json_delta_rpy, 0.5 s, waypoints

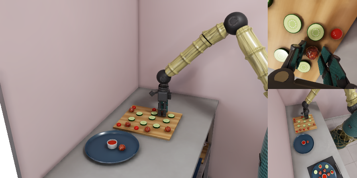R 719 -418 838, -1 0 -100, 7 -100 0, 45. Base. Camera 383 1049 1659, 31 -86 -41, -94 -33 -1

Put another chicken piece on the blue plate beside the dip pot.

{"arm": {"position": {"x": -0.1, "y": 0.2, "z": 0.9}, "grip": 0.25}}
